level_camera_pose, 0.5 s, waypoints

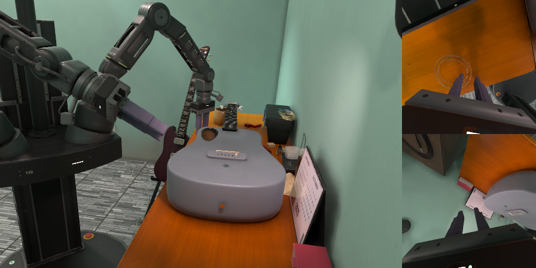R -79 231 635, 87 49 -11, -24 60 76, 30. L 24 486 1353, -1 100 0, -68 -1 -73, 30. Camera 1265, 2 34 94, 100 -4 0
R480558409587549489476560576030 L506622588499600500432499427030

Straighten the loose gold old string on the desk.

L507627588500600500433500426030
